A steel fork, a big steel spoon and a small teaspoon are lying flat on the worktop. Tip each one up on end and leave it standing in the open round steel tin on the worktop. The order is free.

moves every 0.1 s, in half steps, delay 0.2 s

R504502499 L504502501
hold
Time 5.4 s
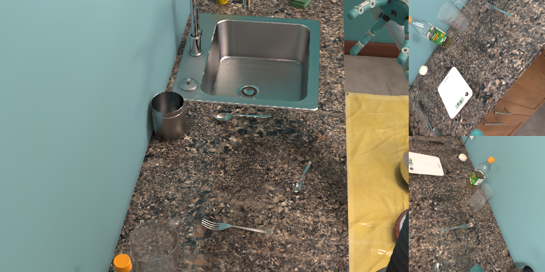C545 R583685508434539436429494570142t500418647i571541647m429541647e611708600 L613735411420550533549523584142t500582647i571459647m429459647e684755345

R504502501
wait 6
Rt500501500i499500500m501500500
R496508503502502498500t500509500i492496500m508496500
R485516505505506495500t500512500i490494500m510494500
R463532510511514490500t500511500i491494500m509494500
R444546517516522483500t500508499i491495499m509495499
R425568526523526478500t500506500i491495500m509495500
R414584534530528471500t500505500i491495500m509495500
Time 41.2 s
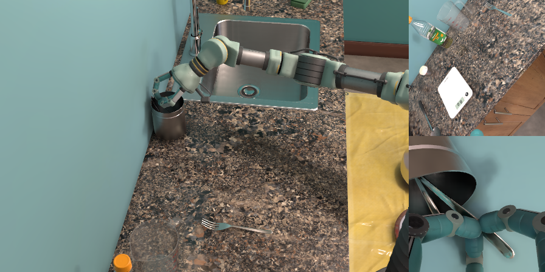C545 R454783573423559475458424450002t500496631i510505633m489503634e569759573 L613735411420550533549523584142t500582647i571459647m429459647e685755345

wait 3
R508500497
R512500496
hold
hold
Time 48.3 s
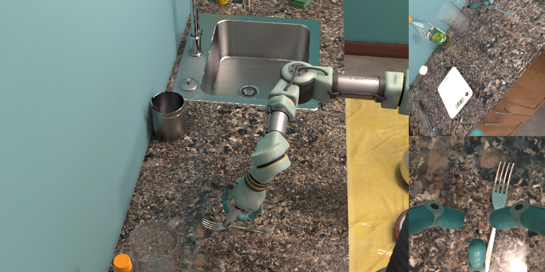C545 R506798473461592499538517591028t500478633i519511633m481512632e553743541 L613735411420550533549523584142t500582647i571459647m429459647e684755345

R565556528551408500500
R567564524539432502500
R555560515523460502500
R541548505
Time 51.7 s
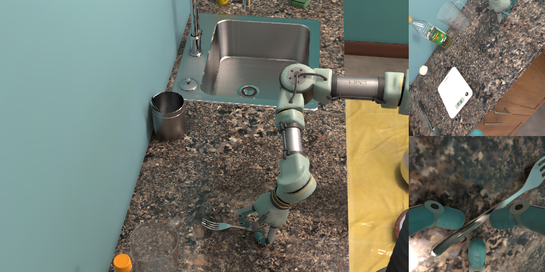C545 R521818479459591507468479592028t500478633i519511633m481512632e554746542 L613735411420550533549523584142t500582647i571459647m429459647e684755345

R502500502
Rm500499501
Rt500498501
hold
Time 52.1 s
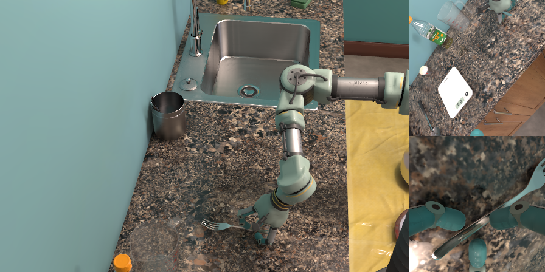C545 R521819478458591506468479592027t500479632i519511633m481512632e554746542 L613735411420550533549523584142t500582647i571459647m429459647e684755345

hold
hold
R502502500t500505500i496497500m505497500
R502504500
R502506500t500505500i495498500m505497500
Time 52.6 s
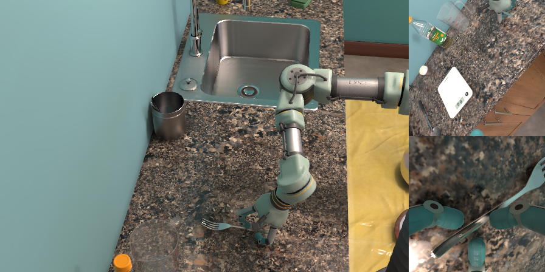C545 R521819479459591507468479592028t500478633i519511633m481511633e554746542 L613735411420550533549523584142t500582647i571459647m429459647e684755345

R502506500t500504500i495498500m505497500
R502506500t500504500i495498500m505497500
R502506502t500504500i496497500m505497500
R502506502t500504500i495497500m505497500
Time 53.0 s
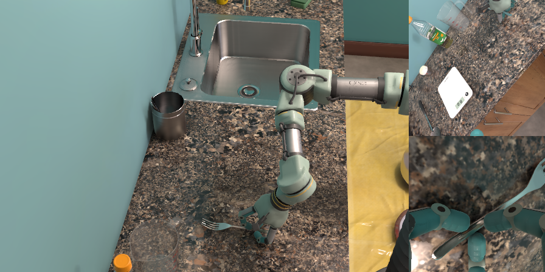C545 R521819478459591507468479592014t500484633i513508633m488507633e554746542 L613735411420550533549523584142t500582647i571459647m429459647e684755345

Rt500499500i495497500m500500499
Ri495497500m499500499
Ri495497500
Rt500503499i497498498m504497498 L502502502
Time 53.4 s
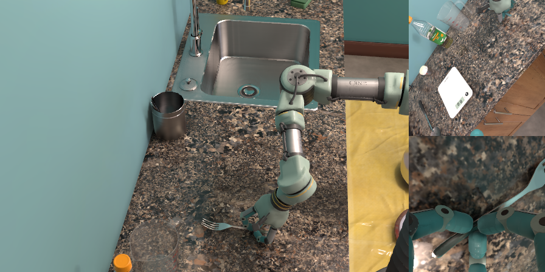C545 R521819478458591506468479592007t500487633i509505633m491506633e554747542 L613735411420550533549523584142t500582647i571459647m429459647e684755345

Rt500505497i496498496m507496496
Rt500505498i496498496
Rt500503499i498499499m505496497
R502498502
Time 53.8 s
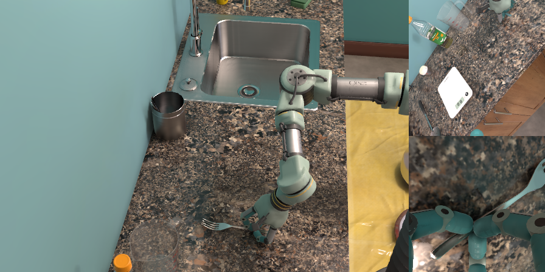C545 R521820478458591506468479592003t500487632i504502630m491506632e554747542 L613735411420550533549523584142t500582647i571459647m429459647e684755345

R502492502
R502484502i499500499
R502474502t500503498
R502460502m505495496
R502448500t500504497i498499498m506495495
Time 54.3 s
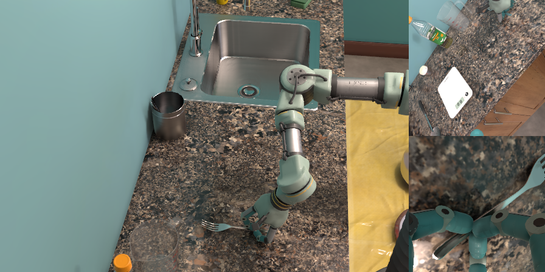C545 R521819479459591507468479592003t500487633i504502630m491506633e554746542 L613735411420550533549523584142t500582647i571459647m429459647e684755345

R502444500t500505497i497499498m506494495
R502446500i496498497m507493494
R504462499
Rt500506496
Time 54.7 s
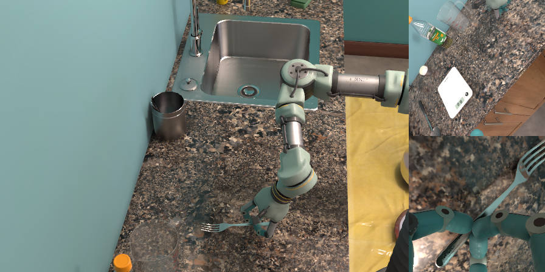C545 R521813479459591507468479592003t500487632i504502630m492507633e554742543 L613735411420550533549523584142t500582647i571459647m429459647e684754345

R502492500
Rt500508495i494498496m507492493
Rt500508494i493498495m508491492
R502502502t500510493i492497494m510490491
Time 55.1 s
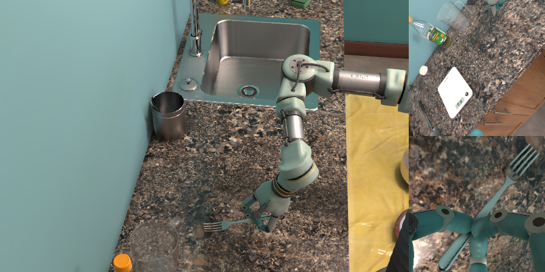C545 R521806478459591506468479592002t500487633i504501630m492506632e554739543 L613735411420550533549523584142t500582647i571459647m429459647e684754345

Ri491496494
hold
hold
hold
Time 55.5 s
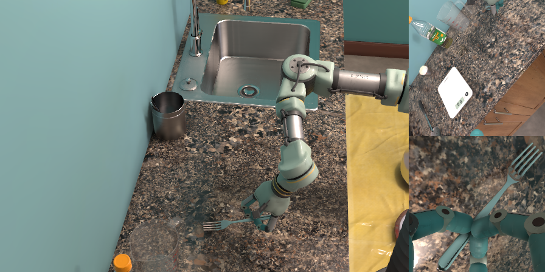C545 R521806478459591507468479592002t500487633i504501630m492506632e554739543 L613735411420550533549523584142t500582647i571459647m429459647e684754345

R499490504
R493476507
R480448515
R468424526
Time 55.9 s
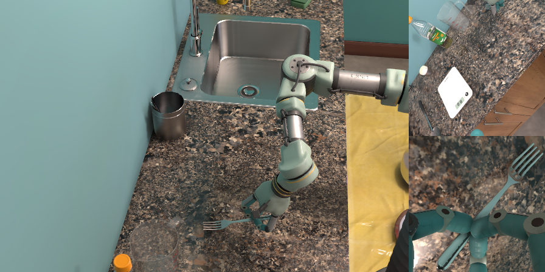C545 R521806479459591507468479592001t500487633i503500630m492506632e554739543 L613735411420550533549523584142t500582647i571459647m429459647e684754345

R451398545t500511492m510489490
R437384563498502502500
R426382581495516505500
R422386592487530508500
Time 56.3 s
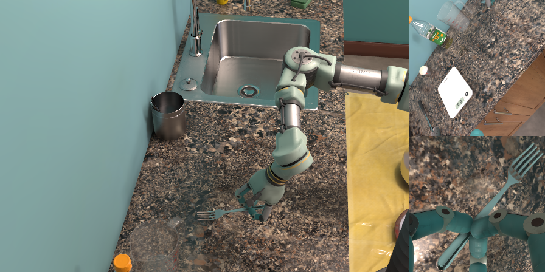C545 R516796482459591506468479592001t500487633i503500630m492506632e555734547 L613735411420550533549523584142t500582647i571459647m429459647e684754345

R421398600476552514500
R420408606467568520500
R423420610459580523500
R425430612453588524500i491496493m510488490
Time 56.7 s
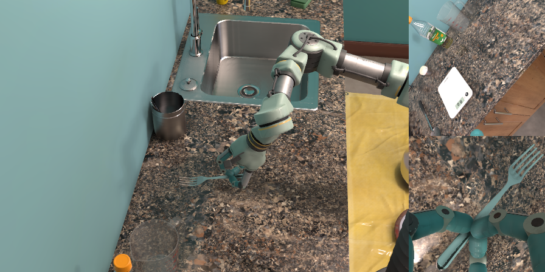C545 R504778495457590507481484597001t500487633i503500630m492506632e559728556 L613735412420550533549523584142t500582647i571459647m429459647e684754345

R429438609446592527500t500513490i490495491m512487488
R431444609442596528500t500514489i488494490m513486487
R435452610438598530500t500515489i487494489m514486486
R437456610434598531500t500515488
